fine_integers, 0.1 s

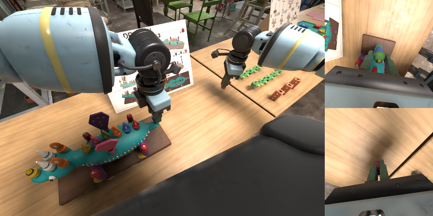R 509 -484 56, 0 -1 -100, 83 -56 0, 7. L 422 -97 132, -1 -1 -100, -99 -12 1, 35. Base. Camera 199 -29 473, 56 -24 -80, -39 -92 0
50894,-48373,5633,27683,14719,-106,709,42216,-9705,13225,23378,-20805,34,3476,0,0,0

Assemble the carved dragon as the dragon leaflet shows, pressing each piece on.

49769,-43114,8333,27000,16063,-188,0,42229,-9673,13239,23378,-20799,45,3476,5,7,-1
